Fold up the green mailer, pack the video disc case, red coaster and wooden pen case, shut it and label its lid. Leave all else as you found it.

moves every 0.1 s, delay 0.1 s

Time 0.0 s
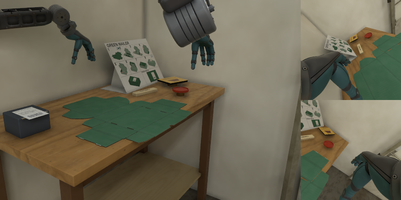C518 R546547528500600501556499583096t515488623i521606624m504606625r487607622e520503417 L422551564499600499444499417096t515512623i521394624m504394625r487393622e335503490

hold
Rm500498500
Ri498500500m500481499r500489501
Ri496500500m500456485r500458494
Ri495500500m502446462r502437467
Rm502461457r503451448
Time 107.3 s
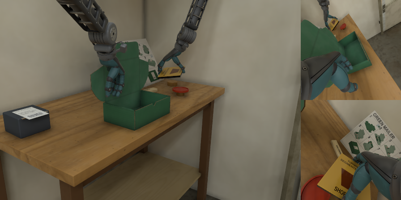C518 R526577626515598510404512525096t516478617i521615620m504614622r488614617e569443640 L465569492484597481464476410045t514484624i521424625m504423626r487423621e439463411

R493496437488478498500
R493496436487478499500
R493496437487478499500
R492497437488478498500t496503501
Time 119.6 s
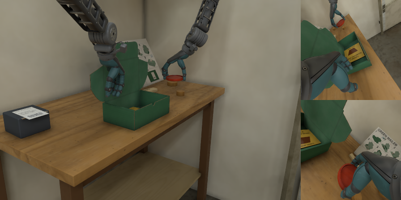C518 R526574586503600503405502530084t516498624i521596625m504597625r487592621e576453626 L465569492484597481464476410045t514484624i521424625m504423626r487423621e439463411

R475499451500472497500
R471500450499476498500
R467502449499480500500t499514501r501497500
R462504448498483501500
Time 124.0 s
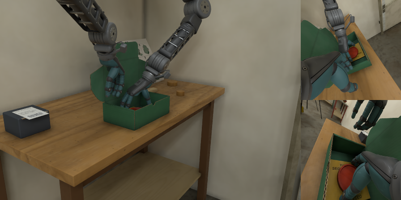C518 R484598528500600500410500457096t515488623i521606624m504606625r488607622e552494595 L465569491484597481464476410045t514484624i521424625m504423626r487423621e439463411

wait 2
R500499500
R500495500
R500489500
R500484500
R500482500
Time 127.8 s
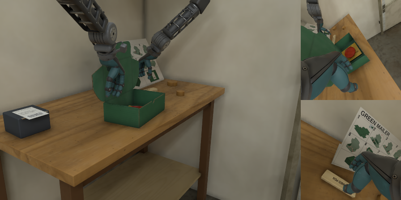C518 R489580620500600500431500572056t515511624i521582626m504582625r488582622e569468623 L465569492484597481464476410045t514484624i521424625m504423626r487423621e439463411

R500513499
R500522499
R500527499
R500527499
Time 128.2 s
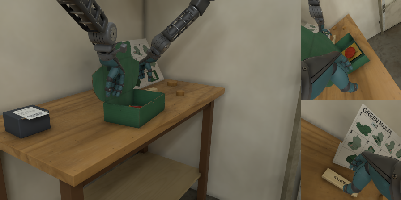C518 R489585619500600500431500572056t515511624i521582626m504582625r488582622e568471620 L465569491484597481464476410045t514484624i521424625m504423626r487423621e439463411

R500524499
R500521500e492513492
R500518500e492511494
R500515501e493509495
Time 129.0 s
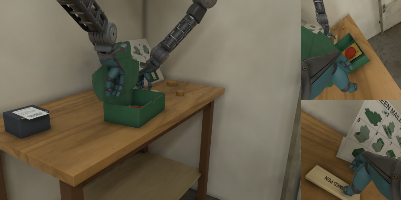C518 R488597620500600499431501572060t514508624i521582626m504582625r488582622e563479615 L465569492484597481464476410045t514484624i521424625m504423626r487423621e439463411

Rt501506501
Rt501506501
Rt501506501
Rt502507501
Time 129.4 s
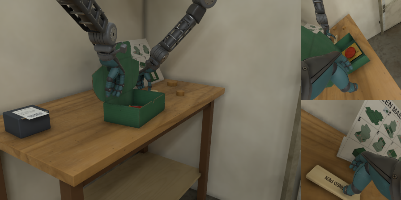C518 R488597620502600497431503572059t514509624i521582626m504582625r488582622e563479616 L465569492484597481464476410045t514484624i521424625m504423626r487423621e439463411

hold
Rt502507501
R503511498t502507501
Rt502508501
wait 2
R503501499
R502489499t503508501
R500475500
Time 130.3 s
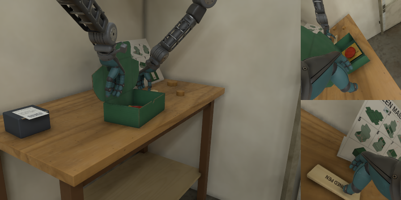C518 R489597619502600497431504572055t515513625i521582626m504582625r488582622e563479616 L465569492484597481464476410045t514484624i521424625m504423626r487423621e439463411

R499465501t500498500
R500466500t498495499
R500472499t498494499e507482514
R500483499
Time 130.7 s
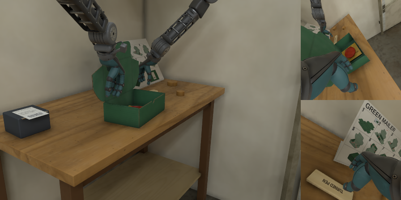C518 R489586619500600500431500572053t516515625i521582626m504582625r488582622e568472619 L465569491484597481464476410045t514484624i521424625m504423626r487423621e439463411

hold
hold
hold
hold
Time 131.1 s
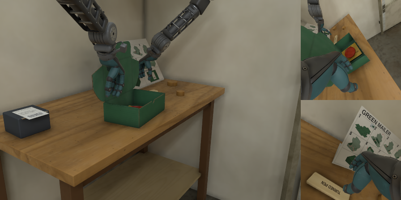C518 R489581619500600500431500572056t515511624i521582626m504582625r488582622e568469622 L465569491484597481464476410045t514484624i521424625m504423626r487423621e439463411

R500501490
R501501479
R501502471
R501502474
R500501484
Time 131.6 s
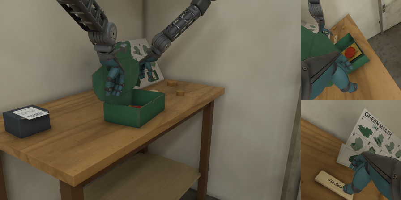C518 R489582612500600500431500572056t515511624i521582626m504582625r488582622e569471618 L465569491484597481464476410045t514484624i521424625m504423626r487423621e439463411

hold
R501500500
hold
hold
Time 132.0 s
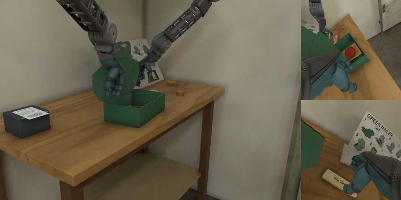C518 R489582608500600500431500572056t515511624i521582626m504582625r488582622e570472616 L465569492484597481464476410045t514484624i521424625m504423626r487423621e439463411

hold
R500509500
R500517500
R499524500
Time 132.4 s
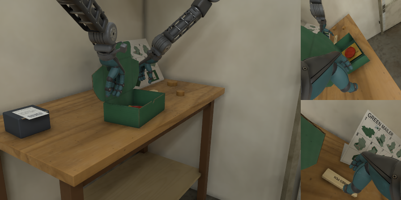C518 R490584608500600500431500572056t515511624i521582626m504582625r488582622e570473615 L465569492484597481464476410045t514484624i521424625m504423626r487423621e439463411

R499525500
R500524500e490514492
R500521500
R500518501
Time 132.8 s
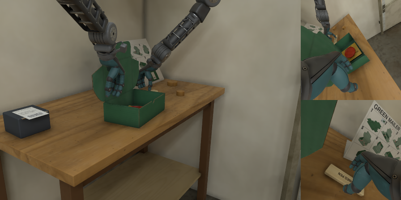C518 R490594608500600500431500572056t515511624i521582626m504582625r488582622e566479611 L465569491484597481464476410045t514484624i521424625m504423626r487423621e439463411

R500516500
R500513500
R500510500
R500506500
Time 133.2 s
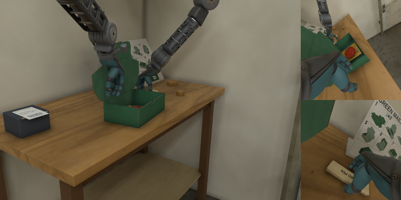C518 R489600608500600500431500572056t515511624i521582626m504582625r488582622e564482609 L465569492484597481464476410045t514484624i521424625m504423626r487423621e439463411

hold
hold
hold
Rt500507500i500494500m500494500r500494500
Rt500513500i500488500m500488500r500488500
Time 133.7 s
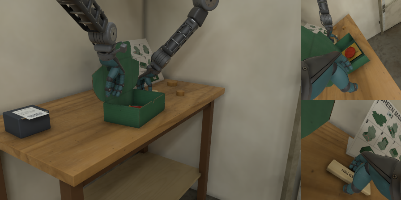C518 R489601608500600500431500572056t515511624i521582626m504582625r488582622e563483608 L465569491484597481464476410045t514484624i521424625m504423626r487423621e439463411

Rt500512500i500488500m500488500r500488500
Rt500510500i500492500m500489500
Rt500497500i500494500m500495500r500494500
Rt500502499i500497499m500500499r500495500
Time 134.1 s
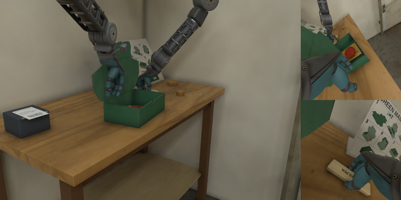C518 R489601608500600500431500572033t515522625i521570626m504570626r488570622e563483608 L465569492484597481464476410045t514484624i521424625m504423626r487423621e439463411

Rt501511498i500495499m500500499r500497500
Rt501520496i500494498m500498499
Ri500492498m500497499r500497499
Rt500518496i499489498m500495499
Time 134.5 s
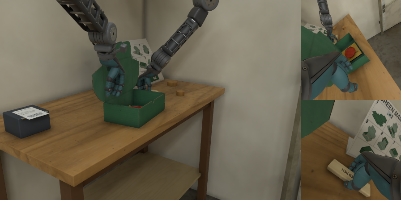C518 R489601608500600500431500572032t516523624i521569626m504569625r487568622e563483608 L465569491484597481464476410045t514484624i521424625m504423626r487423621e439463411

Rm500494499
Rm500495499
Ri500489497
hold
R501496500
R501488499
R503478496500498500500
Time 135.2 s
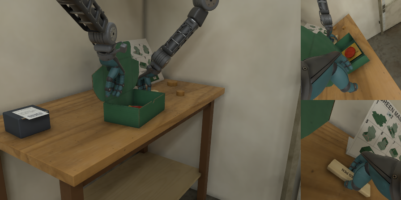C518 R489600608500600500431500572031t516522625i521568626m504568625r487568622e563483608 L465569491484597481464476410045t514484624i521424625m504423626r487423621e439463411

R508470490500495500500
R517465479500491499500
R525464469500487499500e519469517
R532467459500484498500e517470515
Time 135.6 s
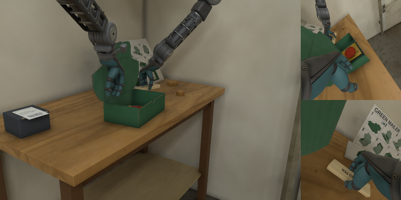C518 R493589604500600500426500568031t516522625i521568626m504568625r487568622e569475612 L465569492484597481464476410045t514484624i521424625m504423626r487423621e439463411

R536472454502482497500e515474509
R538478450503482495500t499518495i500490497
R538483448503482494500
R530488447503484494500
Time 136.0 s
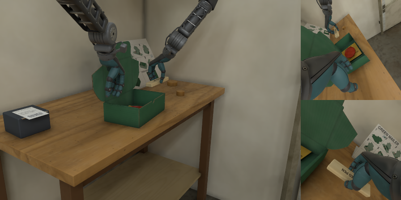C518 R507578587504600503413502548031t516522624i521568626m504568625r487568622e576464616 L465569491484597481464476410045t514484624i521424625m504423626r487423621e439463411

R517492447502486495500
R496497447500488498500
R478501448498491501500
R465504448497493503500
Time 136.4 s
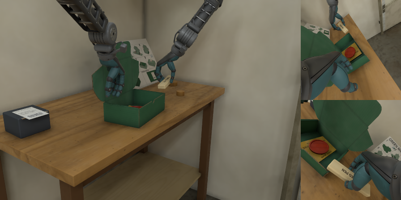C518 R515574566509599508405507530031t515522624i521568625m504568625r487568622e579465609 L465569492484597481464476410045t514484624i521424625m504423626r487423621e439463411

R459505447496493503500e486531466
R458505448496493503500e481531467
R458505449496493503500
R462504452496494503500
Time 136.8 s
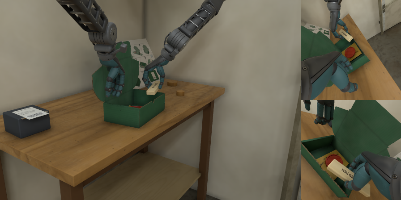C518 R499576544505600504402504520031t515522624i521568625m504568625r487568622e574477594 L465569492483597481464476410045t514484624i521424625m504423626r487423621e439463411

R467504459497495503500
R477502472498497502500
R489501487499498501500
hold
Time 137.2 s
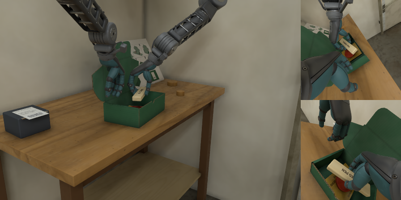C518 R486577528501600501401501513031t515522624i521568625m504568625r487568622e566485582 L465569491483597481464476410045t514484624i521424625m504423626r487423621e439463411

hold
Rt498518496
R500500500
R498502503500498500500
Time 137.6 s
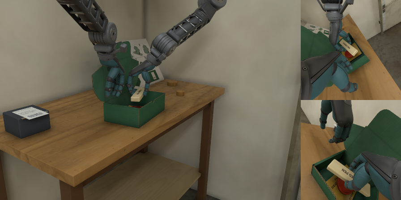C518 R485577527500600500401500512031t515522624i521568625m504568625r487568622e566485582 L465569491484597481464476410045t514484624i521424625m504423626r487423621e439463411

R496504505500496500500
R494505509500495500500
R494506509499494500500
R493507510500493500500
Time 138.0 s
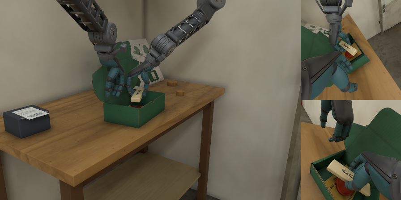C518 R484579529500600500400500508031t514522624i521568625m504568625r487568622e565486584 L465569491484597481464476410045t514484624i521424625m504423626r487423621e439463411

R494509510500493500500t501518495
R495513508500494500500
R497517506500495500500
R498520503
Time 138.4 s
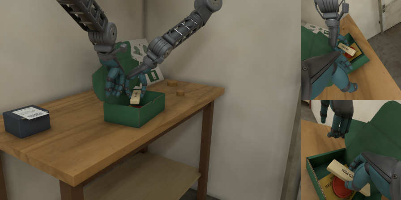C518 R481583532500600500400500498031t514522624i521568625m504568625r487568622e562488589 L465569492484597481464476410045t514484624i521424625m504423626r487423621e439463411

R499520501
R499517500
R499513500
R500509500
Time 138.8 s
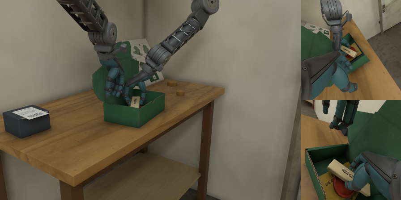C518 R481590533500600500400500496031t515522624i521568625m504568625r487568622e559491588 L465569491484597481464476410045t514484624i521424625m504423626r487423621e439463411

R500506500
hold
R500501501
hold
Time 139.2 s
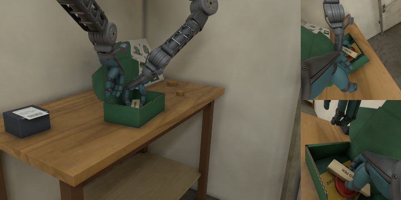C518 R481593533500600500400500496031t515522624i521568625m504568625r487568622e558491587 L465569491484597481464476410045t514484624i521424625m504423626r487423621e439463411

hold
hold
Rt500509498i500495499m500497499r500498499
Rt499500500i500499500m500499500r500499500
Rt500498500i500502500m500502500r500502500
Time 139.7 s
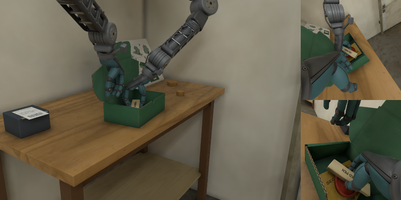C518 R481593533500600500400500496032t515522624i521568625m504568625r487568622e558491587 L465569491484597481464476410045t514484624i521424625m504423626r487423621e439463411

Rt500497500i500505500m500505500r500505500
Rt500491500i500512500m500512500r500514500
Rt500490500i500512500m500511500r500513500
Rt501495500
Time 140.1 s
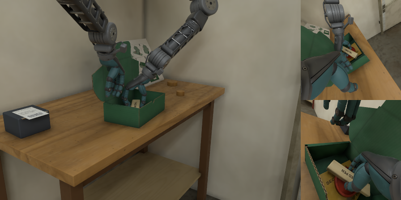C518 R481593533500600500400500496043t514517624i521574626m504574625r487575622e558491587 L465569491484597481464476410045t514484624i521424625m504423626r487423621e439463411

Ri500502500r500502499
hold
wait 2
R500498500
R500495500e501500505
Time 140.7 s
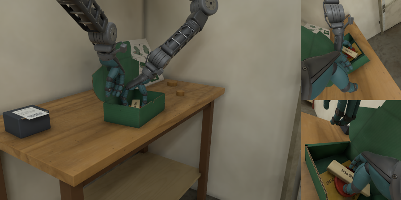C518 R481593533500600500400500496055t515512624i521581625m504582625r487582621e558491587 L465569491484597481464476410045t514484624i521424625m504423626r487423621e439463411

R500489500e503498506
R500485500e505496506
R500482499
R501486499
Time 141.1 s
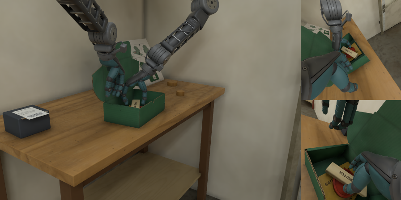C518 R481588533500600500400500496055t515512624i521581626m504582625r487582621e559490589 L465569491484597481464476410045t514484624i521424625m504423626r487423621e439463411

R500492499
hold
hold
R504488506500497500500t500505500i500495500m500495500r500495500 L499495503498507504500
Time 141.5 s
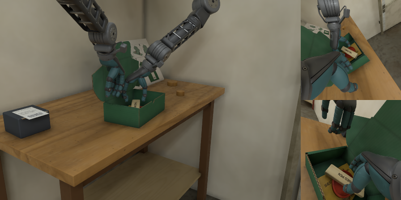C518 R481586533500600500400500496055t515512624i521581626m504582625r487582621e560489589 L465569491484597481464476410045t514484624i521424625m504423626r487423621e439463411

R508477511500493499500t500512499i500494499m500497499 L498490506496516508500
R512473520501485497500t500504500i500497500m500496500 L497485510494524511500
R512477524502478496500t501513498i500493499m500496499 L494483509493528511500
R512481528502471496500t500497501i500500501m500499501e488487564 L489482508493531507500
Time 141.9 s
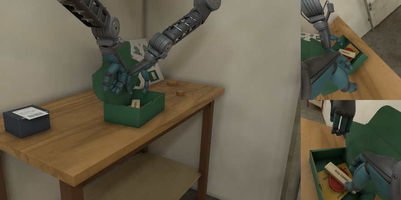C518 R484577538503600501402503482042t515519624i521576625m504577625r487578621e563486598 L463564494468593481447466422045t514484624i521424625m504423626r487423621e437465413

R513484530502468495500e479486567 L484484506493533502500
R512487531502466494500t499493501 L477485504494533497500
R513487530502466494500i500501500 L474485502495533494500
R513487530502466494500 L473486501495533492500
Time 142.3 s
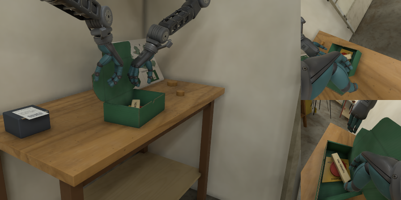C518 R490571550507599507419510442044t515517625i521576626m504577626r487577621e556480623 L456558496460591490419460456045t514484624i521424625m504423626r487423621e426469417

R513487531502466494500 L474487503495533492500
R513487531502466494500 L480492506495528493500
R513487530502466494500 L486498510496522495500
R513487529502466495500 L495507513497514497500
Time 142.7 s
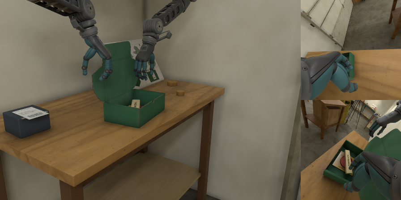C518 R495565563509598515456517412045t515517625i521576626m504577626r487577621e546471641 L447553498468595500405468496045t514484624i521424625m504423626r487423621e412469422

R509487528503466495500 L501512516499509498500
R503487526503466497500 L504514515499505499500
R495487523503466500500 L503511512499503499500
R489487521503466502500 L502507507
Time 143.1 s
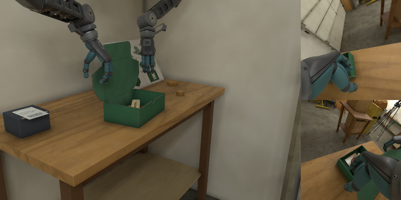C518 R498560574505597522501522403045t515517625i521576626m504577626r487577621e538464650 L447558504470596502405470509045t514484624i521424625m504423626r487423621e412476428

R484486518503466503500e476496509
R482486517503466504500
R482488516503468504500
R485494511502473502500
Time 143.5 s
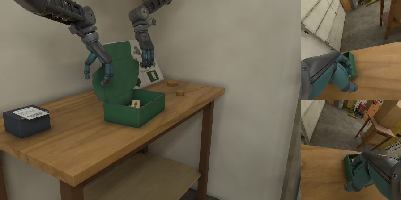C518 R491554582488596525544528415045t515517625i521576626m504577626r487577621e530462654 L447559505471596502405471509045t514484624i521424625m504423626r487423621e413479430

R485500503502479501500
R486507495501487501500
R488512490500492500500
R491513489499496499500
